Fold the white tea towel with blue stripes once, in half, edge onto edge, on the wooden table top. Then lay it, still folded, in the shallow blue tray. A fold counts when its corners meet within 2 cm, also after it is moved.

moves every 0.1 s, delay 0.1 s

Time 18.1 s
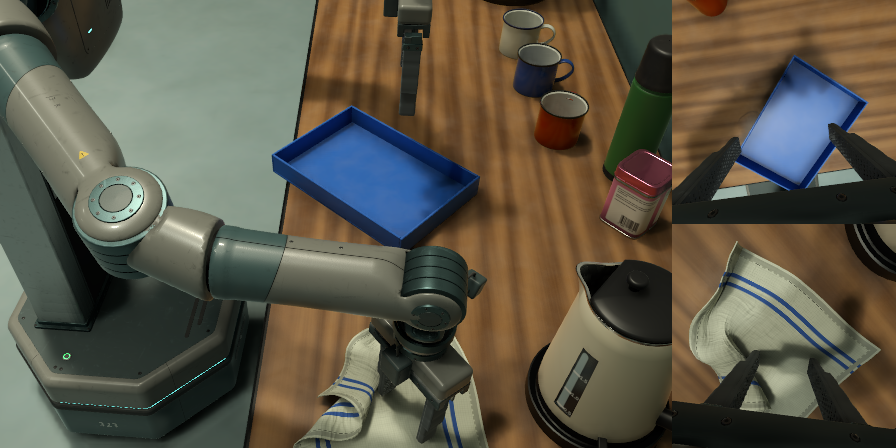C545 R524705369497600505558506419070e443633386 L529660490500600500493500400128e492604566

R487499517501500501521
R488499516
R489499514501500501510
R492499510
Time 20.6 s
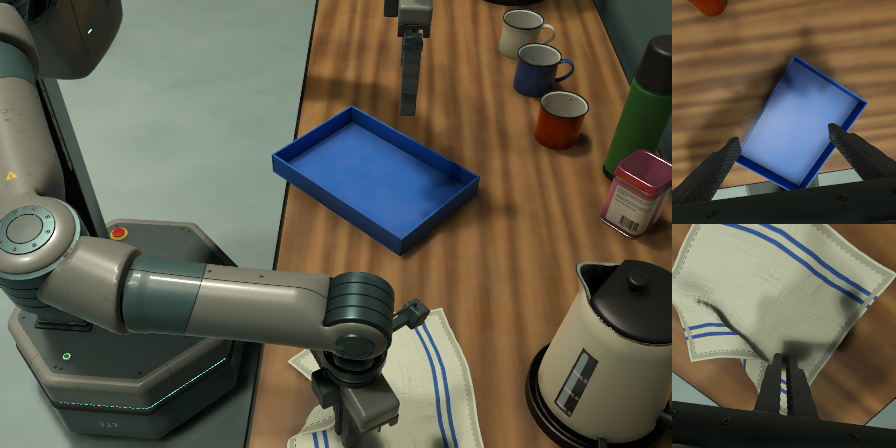C545 R505705360497600505547506412008e423633374 L529660490500600500493500400128e492604566

R493500513500500500524
R492499516
R490500517500500500526
R490499519
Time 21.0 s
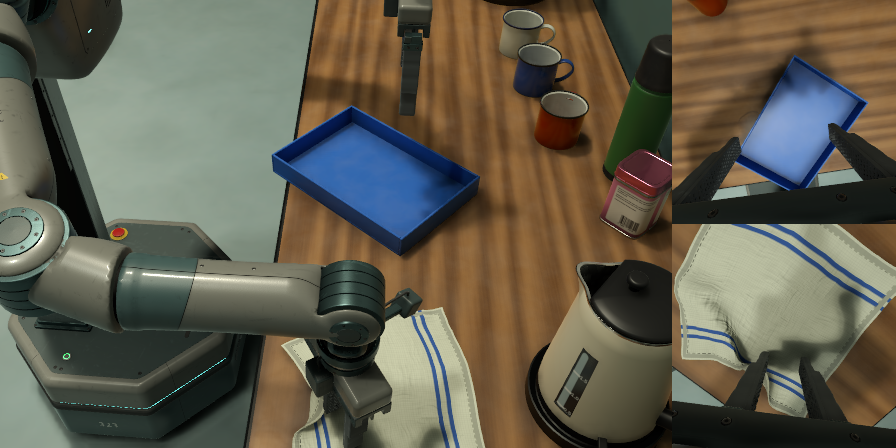C545 R503705364497600505547506412060e421633372 L529660490500600500493500400128e492604566

R489499519501500500525
R489499520
R489499519501500500522
R491499518
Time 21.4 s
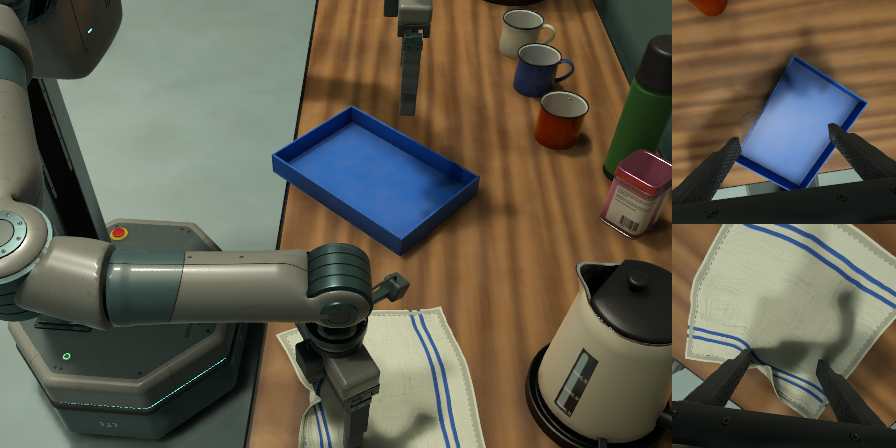C545 R500705370498600505547505412110e417633371 L529660490500600500493500400128e492604566

R492499515501500501510
R494499511
hold
hold
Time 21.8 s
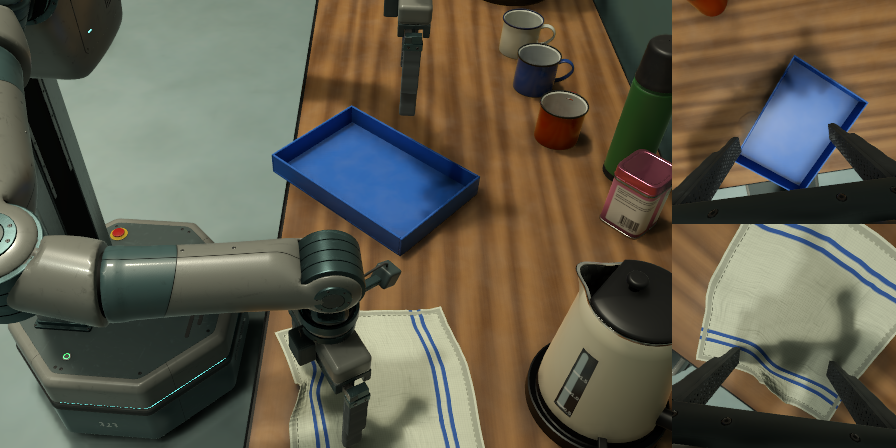C545 R498705374497600505547505412128e414632370 L529660490500600500493500400128e492604566

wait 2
R499493502501501500500
R498486502500503500483
R494480503499509500500
R489478504498516499465
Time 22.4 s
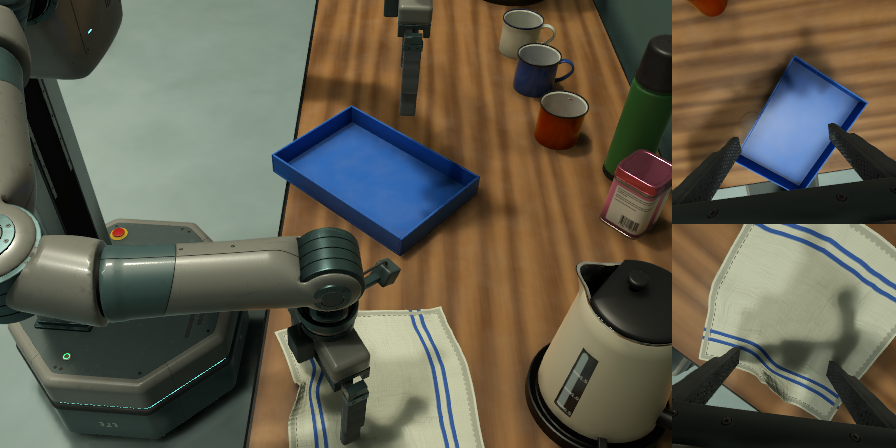C545 R498703374497600505546506411127e414632370 L530660490500600500493500400128e492604566

R484485506497520499500
R480495508497522499500
R480507508497521499500
R483514507497518499500
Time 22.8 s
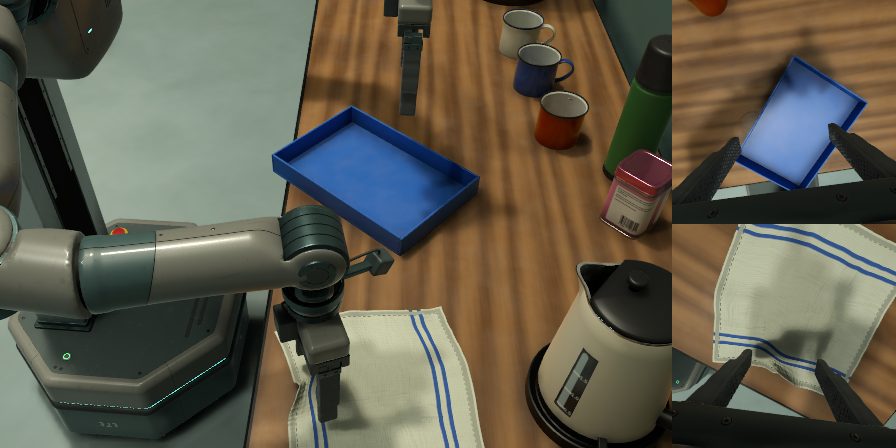C545 R494699376499600502528503404092e409629368 L529660490500600500493500400128e492604566

R489517505498512500500
R494516503
R497512502
R499508502500501500507
